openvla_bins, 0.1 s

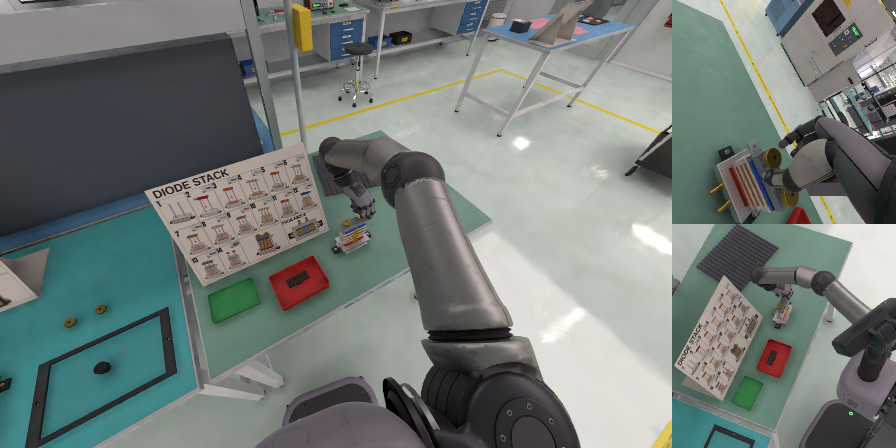R 75 -31 703, 0 61 79, 76 51 -40, 21, tips 13 16 104, 12 62 105, 6 36 62, -8 34 55. Base. Head -18 52. Camera 674, 0 -61 -79

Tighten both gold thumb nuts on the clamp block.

128 127 126 140 114 92 68 128 128 128 128 128 128 128 128 128 128 128 128 128 128 128 128 128
